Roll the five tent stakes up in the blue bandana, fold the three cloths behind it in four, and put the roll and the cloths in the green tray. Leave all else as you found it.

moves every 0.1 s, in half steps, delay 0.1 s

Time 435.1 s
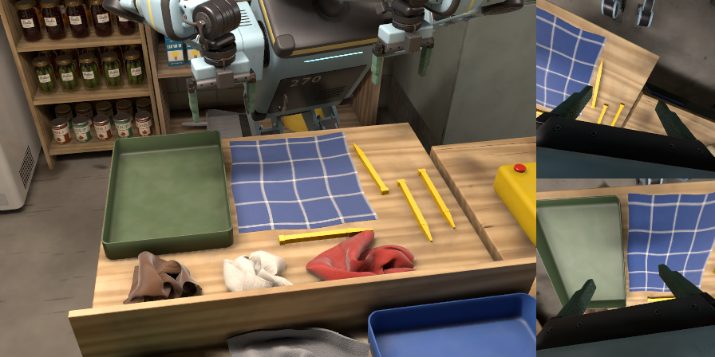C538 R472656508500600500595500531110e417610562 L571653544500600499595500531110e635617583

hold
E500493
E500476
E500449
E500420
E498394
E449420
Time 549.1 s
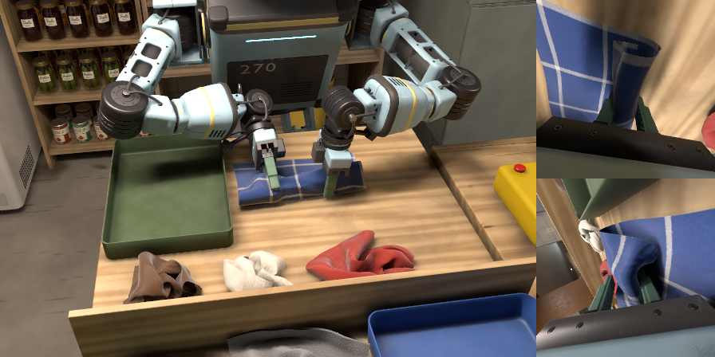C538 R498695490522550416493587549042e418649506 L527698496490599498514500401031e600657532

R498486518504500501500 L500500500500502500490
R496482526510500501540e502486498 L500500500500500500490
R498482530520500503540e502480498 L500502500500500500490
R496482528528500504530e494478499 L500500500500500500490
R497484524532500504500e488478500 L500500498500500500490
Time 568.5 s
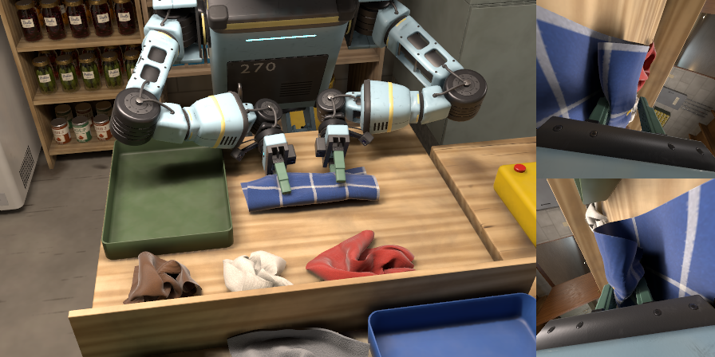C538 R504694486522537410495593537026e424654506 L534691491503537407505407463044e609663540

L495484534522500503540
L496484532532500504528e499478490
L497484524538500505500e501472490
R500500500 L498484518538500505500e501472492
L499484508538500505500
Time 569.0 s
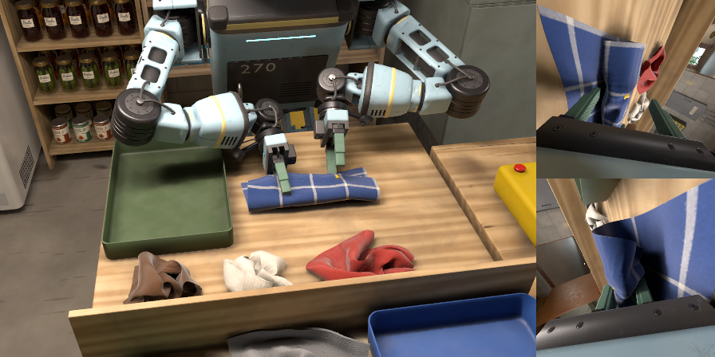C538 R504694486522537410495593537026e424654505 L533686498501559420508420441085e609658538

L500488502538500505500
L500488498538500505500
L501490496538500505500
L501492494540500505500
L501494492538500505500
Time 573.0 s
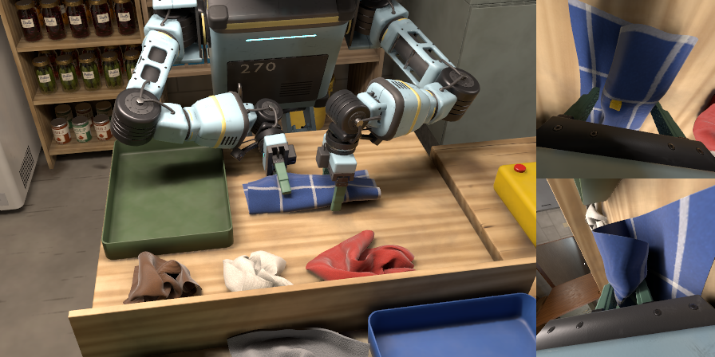C538 R504695486522538410495593537026e424654506 L529698492490599499513500401087e600658532

hold
L500500500500500500496
L500500500
L500500500500500500496
hold
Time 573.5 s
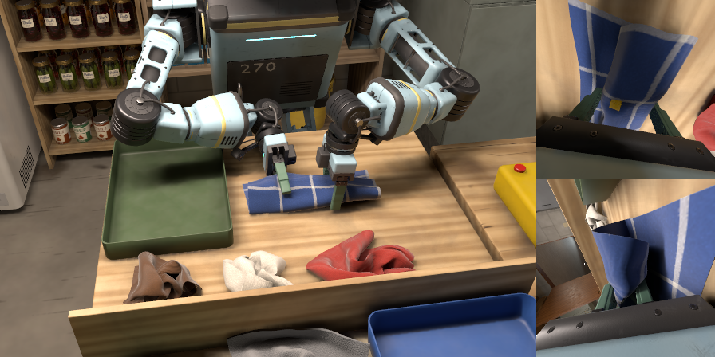C538 R504695486522538410495593537026e424654506 L530698492490599499513500401075e600658532

L500500500500500500496
hold
L500500500500500500496
hold
L500500500500500500496
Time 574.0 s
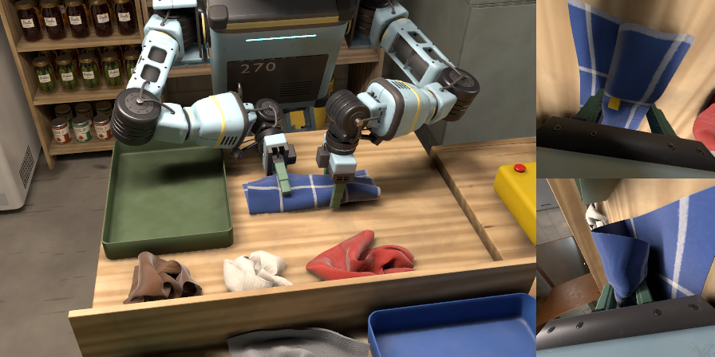C538 R504695486522538410494593537026e424654506 L530698492490599498513500401068e600658532

hold
L500500502500500500497
hold
R500498500498500498500
L500502500500500500496
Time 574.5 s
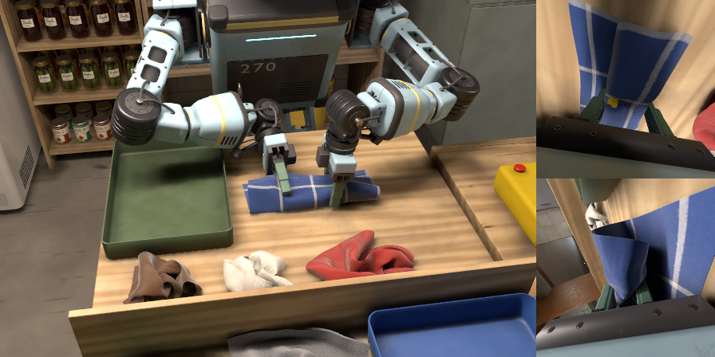C538 R504695486523538410494593537026e424654506 L529698492490599498514500401062e600658532

hold
L500500500500500500496
hold
L500500500500500500496
hold
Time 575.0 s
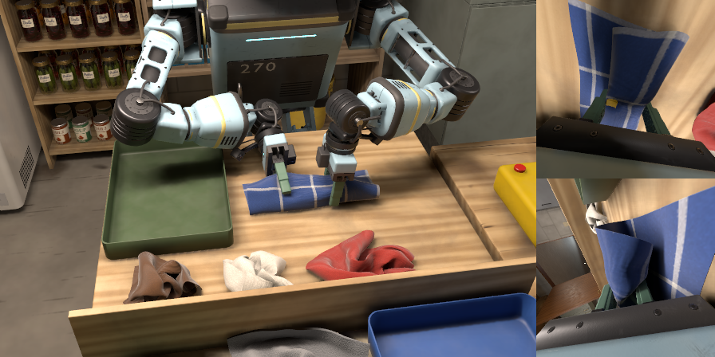C538 R504695486523537410494593537026e424654506 L530698492490599498514500401052e600658532

L500502500500500500496
hold
L500502502500500500496
hold
L500500502500502500496
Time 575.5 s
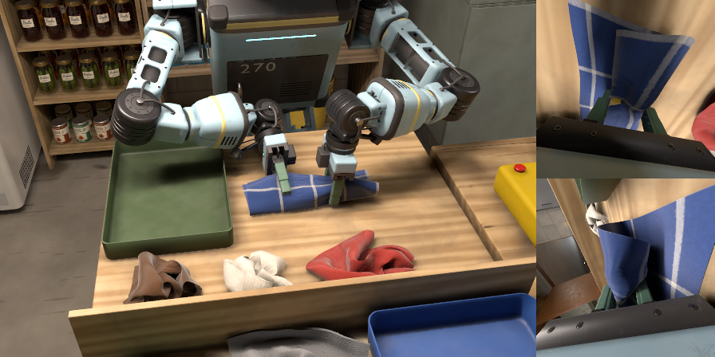C538 R504695486523537410494593537026e424654506 L530698492490599498514499401048e600658532

hold
L500502500500500500496
hold
hold
hold
L500502502502502500496
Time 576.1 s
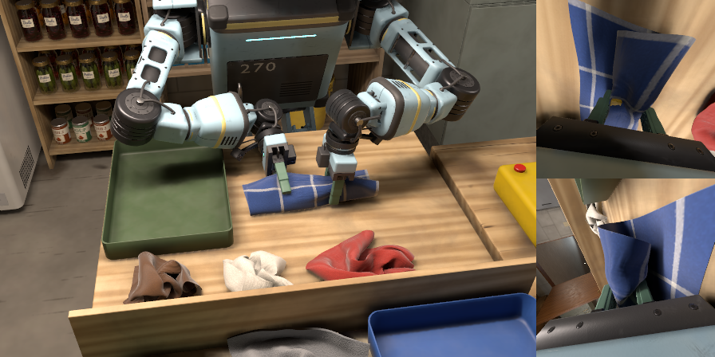C538 R504695486523537410494593537027e424654506 L530698492490599498514499401045e600658532

L500502502500502500505
L498500502500500500505
hold
L498502500500502500505
L500502500
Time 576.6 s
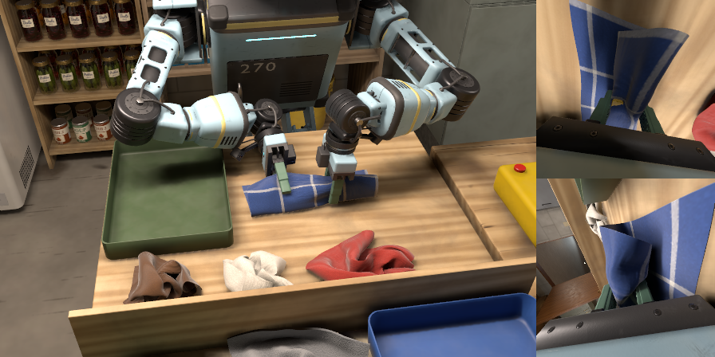C538 R504695486523537410494593537027e424654506 L529698492490599498514500401042e600658532

L500502502500500500505
hold
L500500502500500500505
hold
L498500500502500500505
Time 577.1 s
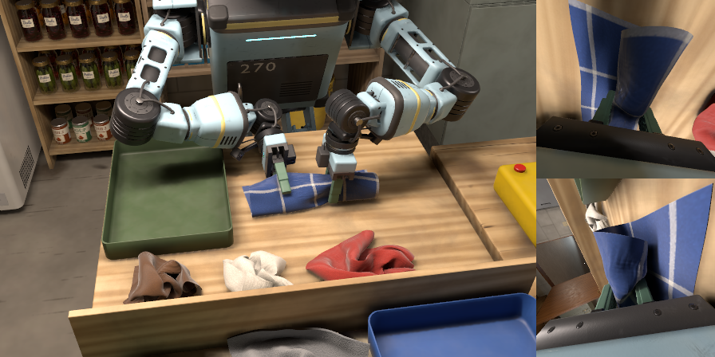C538 R504695486523537410494593537026e424654506 L530698492490599498514499401037e600658532

hold
hold
hold
hold
hold
R500496500
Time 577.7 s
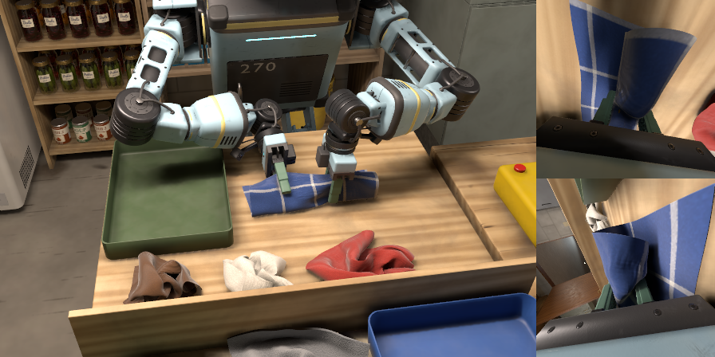C538 R504695486523537410494593537026e424654506 L529698492490600498514500401036e600658532

R502494502500500498518 L500502500500502500505
R501490506
R498488512
R495490522504500501500 L500500500500500500505
R492488527510502501540
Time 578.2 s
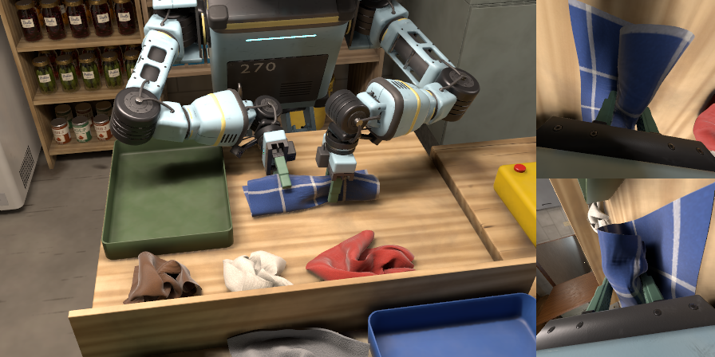C538 R504692488523537410495593537045e424653505 L529698492490600498513500401030e600658532

R491486533522500503540e494486497 L500500500500500500505
R488486531532500504530e486480498
R490486525538500505500e482478500
R494484517538500505500e482476500
R497484510538500505500
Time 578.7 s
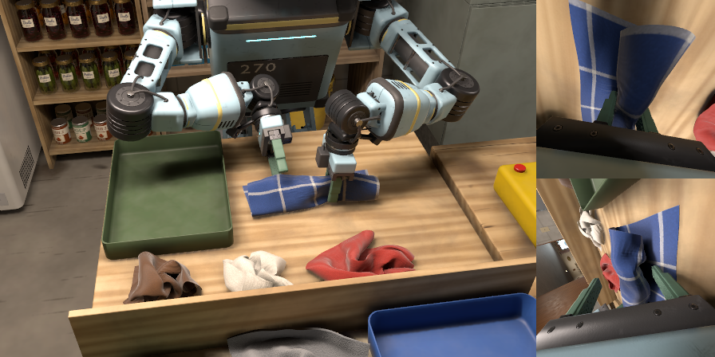C538 R502688495521560422492580559088e420648505 L529698492490600498513500401030e600658532

R500488502540500505500
R500490498540500505500
R501490496538500505500
R501492492538500505500
R501496490538500505500
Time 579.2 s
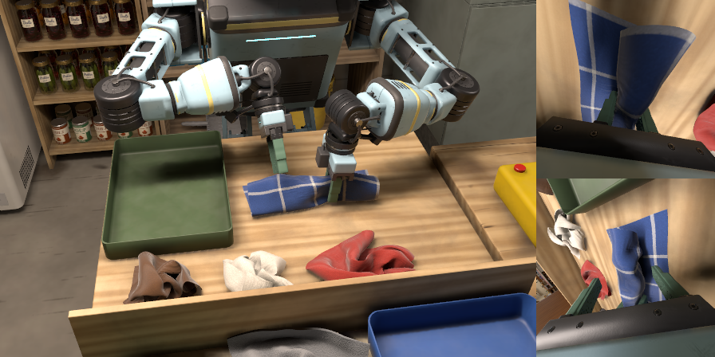C538 R502685495518584448488554583088e417644505 L529698492490600498513500401030e600658532

R501498490538500505500
R501500490538500505500
R501502490538500505500
R501504490538500505500e510498497
R501506490538500505500e517498496
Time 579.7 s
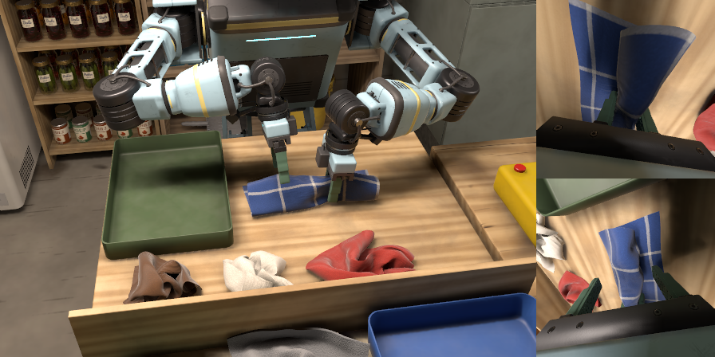C538 R502684492513597481487521597088e420644505 L529698492490600498513500401030e600658532

R501506490536500505500
R501506496522500503500
R500502500
hold
hold
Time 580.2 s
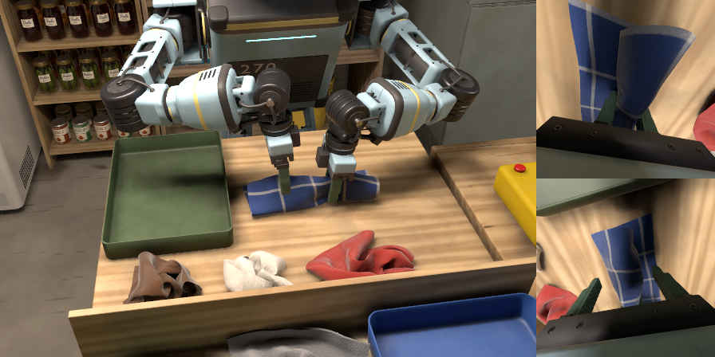C538 R502685491510599501486500599088e422644504 L529698492490600499513500401030e600658532

R501520496
R501538492
R499540494
R500534498
R500532498
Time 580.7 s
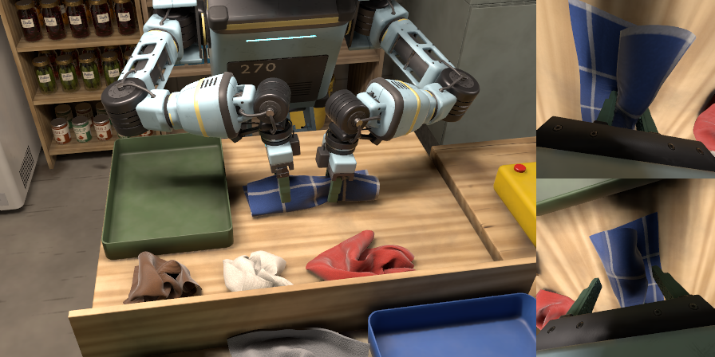C538 R502692490510599501486500599088e422648505 L529698492490600499513500401030e600658532

R500532498
R500530500
R500526500
R500516500
R500506500
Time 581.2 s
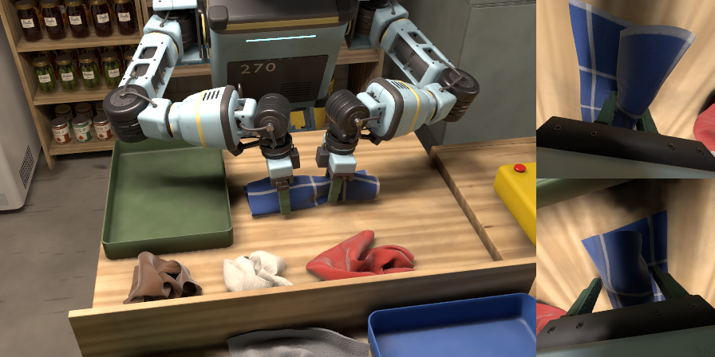C538 R502700490510599501486500599088e422652505 L529698492490600499513500401030e600658532

hold
hold
R500500500500500500496
hold
R500500500500500500496
R500500500500500500496
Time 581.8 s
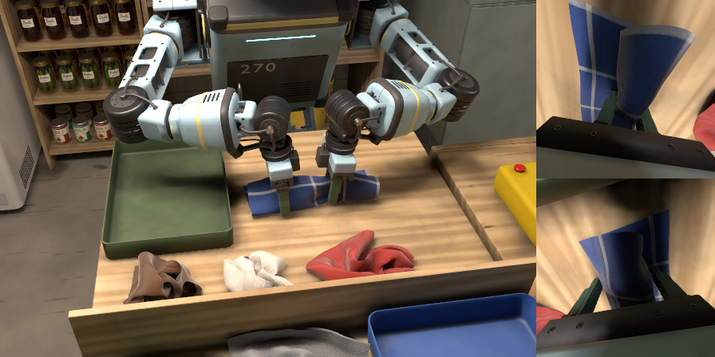C538 R502701489510599501486500599082e422652505 L529698492490600498513500401030e600658532

R500500500500500500496
R500500498500500500496
R500500498500500500496
R500498500500500500496
R500498500500500500497
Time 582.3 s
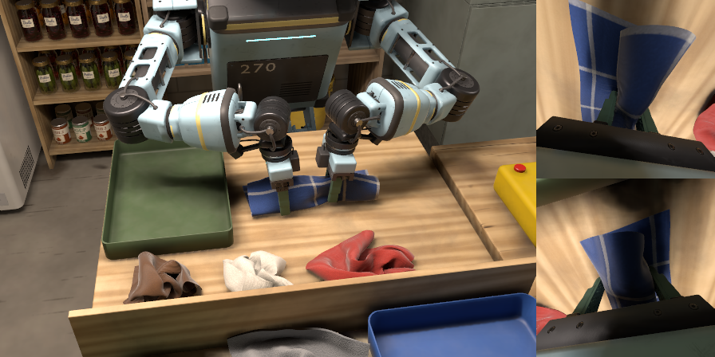C538 R502701489510599501486500599072e422652505 L529698492490600499513500401030e600658532

R500500500500500500497
R500500500500500500490
hold
hold
hold
R500500500500500500496
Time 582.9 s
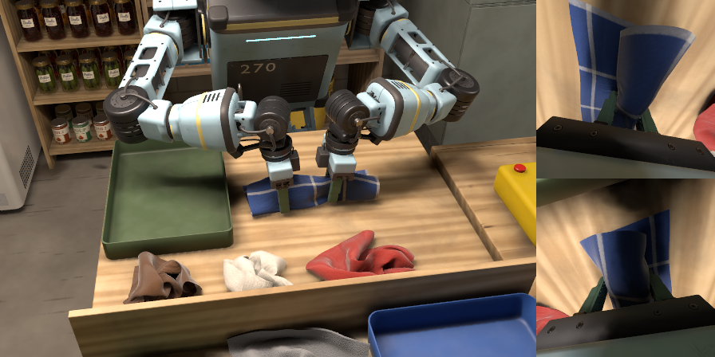C538 R502700489510599501486500599061e422652505 L529698492490600499513500401030e600658532

hold
R500500498500500500496
hold
R500500500500500500497
hold
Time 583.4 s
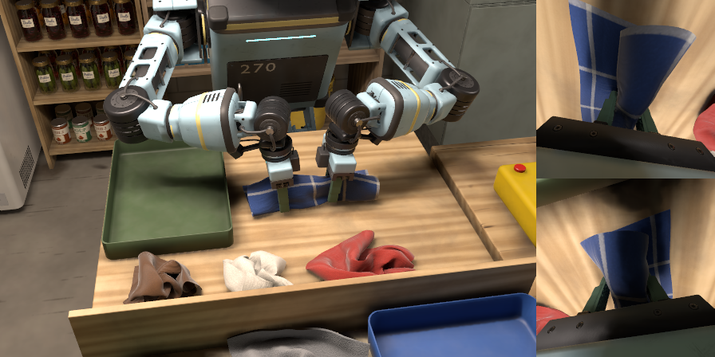C538 R502700489510599501486500599051e422652505 L529698492490600499513500401030e600658532

hold
hold
R500500500500500500496
L500502500
hold
hold
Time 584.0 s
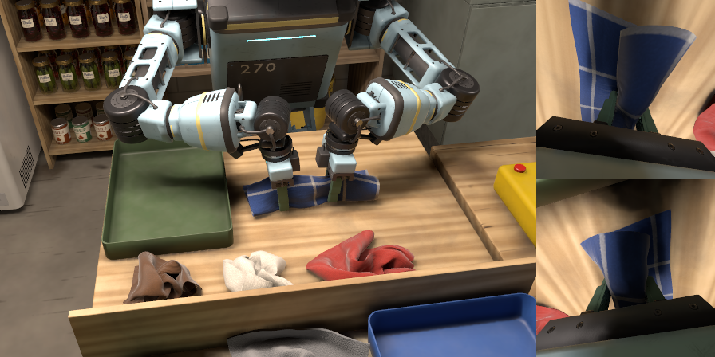C538 R502700489510599501486500599047e422652505 L529698492490600498513500401030e600658532

R500500500500500500496 L500500500500500500490
hold
R500500500500500500497
hold
hold
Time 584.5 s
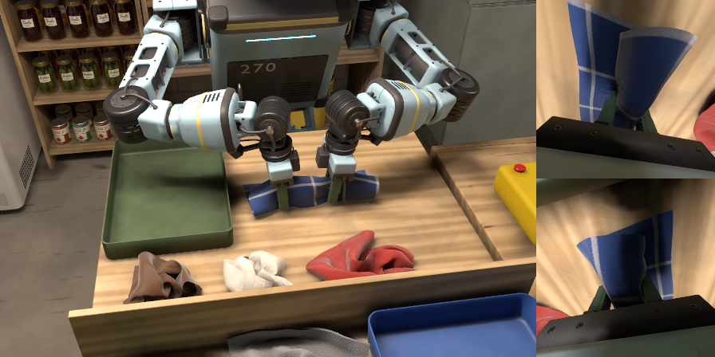C538 R502700489510599501486501599041e422652505 L529698492490600498513500401028e600658532

R500500500502500500496 L500500500500498500510
R500500500502500500496
R500500500500500500506
L500500500500500500497
hold
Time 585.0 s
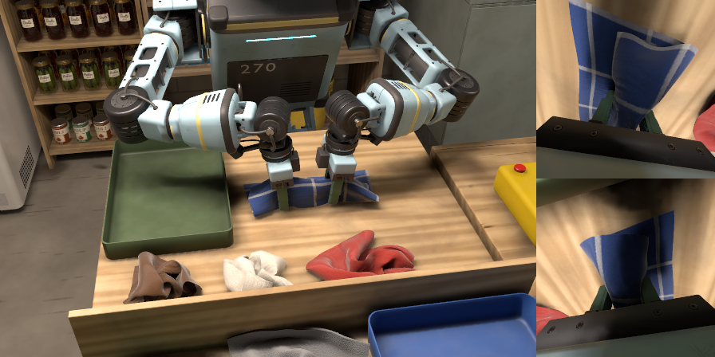C538 R502700489510599501486500599038e422652505 L529698492490600498514500401039e600658532

hold
hold
hold
hold
R500500500500500500505 L500500500500500500496
hold
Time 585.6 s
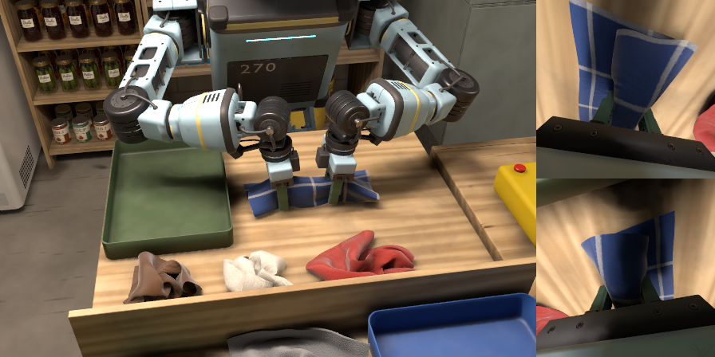C538 R502700489510599501486500599038e422652505 L529699492490600499514500401036e600658532

L500500500500500500496
hold
R500500500502502500505 L500500500500500500496
R500500500500500500505
R502500500500500500505 L500500500500500500496
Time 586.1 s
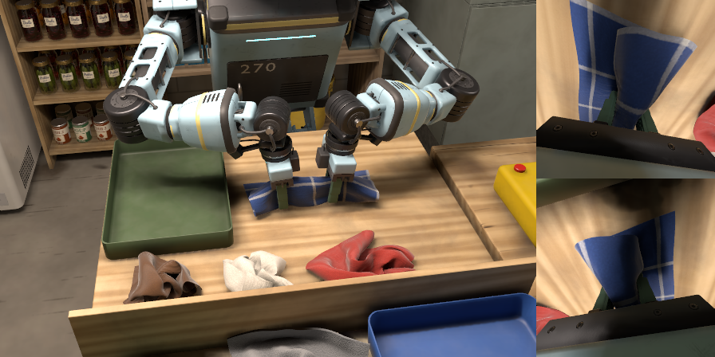C538 R502700489510599501487500599032e422652505 L529699492490600499514500401029e600658532

L500500500500500500505
hold
R500500502
hold
hold
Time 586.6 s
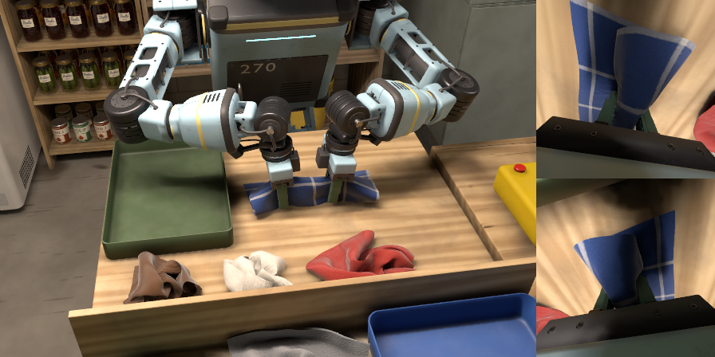C538 R502700489510599501487500599031e422652505 L529699492490600499514500401029e600658532

hold
hold
hold
hold
hold
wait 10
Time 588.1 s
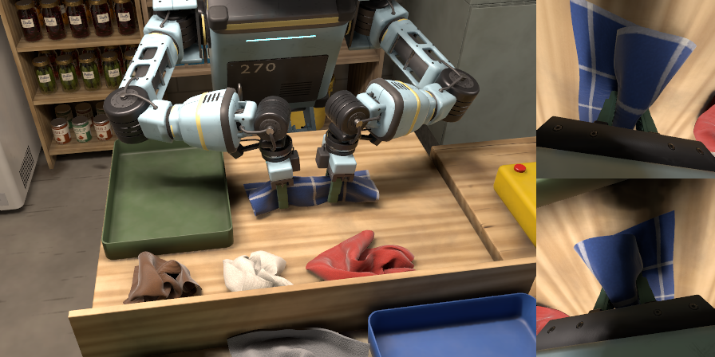C538 R502700489510599501487500599031e422652505 L529699492490600499514500401029e600658532

R501500496486500498500 L500498498484500498500
R503498492470500496505 L503496494470500496505
R503494492464500495500e484490502 L503494494464500497500
R503494492466500495500e488488500 L503496492464500497500
R503494492466500495500 L503496492464500495500
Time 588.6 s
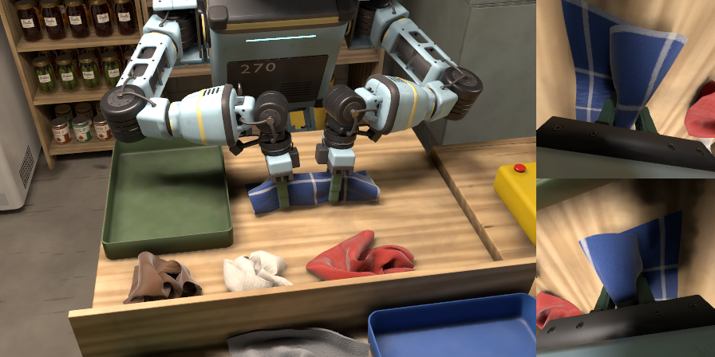C538 R503700488513597481487521597029e419651506 L530698491493597478514479403028e604658535

R501494492466500495500 L503494494466500495500
R501492492466500495500 L503492494466500495500
R503494494464500497500 L503494494466500495500
R503494494464500497500 L503494494464500495500
R503492494466498495500 L503492494464500495500
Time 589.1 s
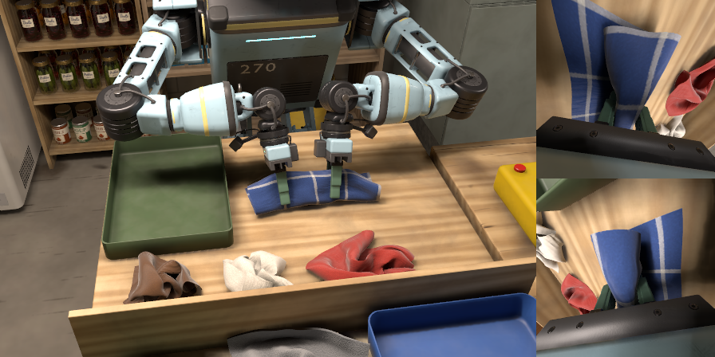C538 R503698486516587454489548587029e418651506 L531696489496587451512452413028e606659537

R503492494466498495500 L503492494466500495500e505500505
R503492494466500495500 L503492494466500495500e505502505
R503492494464500495500 L505492493466500495500
R503494496464500497500 L505492495466500495500
R503494496466500497500 L503492494465500493500
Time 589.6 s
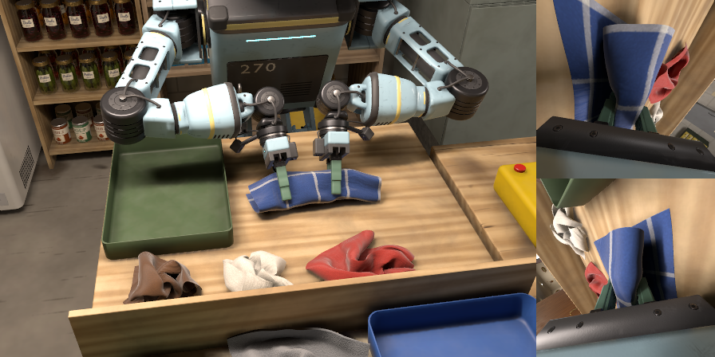C538 R504696485521564426492576564029e419655507 L532694487500565424509424436028e608662539

R503494496466498495500 L503492494464500495500
R503494496464498495500 L503494496464500495500
R502494498468500498505e514510500 L503494496466500495500
R502498498480500499500 L502496498480500497500
hold
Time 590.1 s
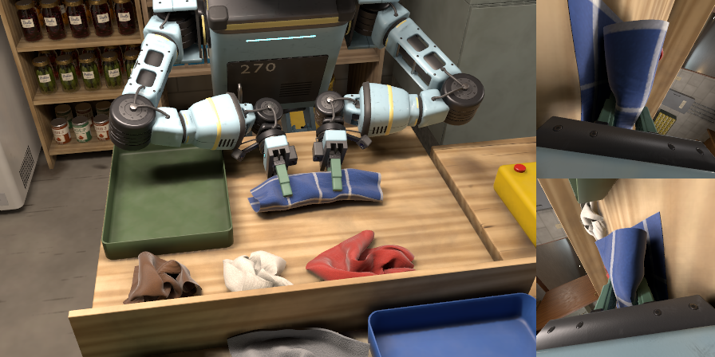C538 R505695484523540411495592540028e421658507 L532693486502540408505408460028e608666540

L500498500498500500500
hold
hold
R500500500
hold
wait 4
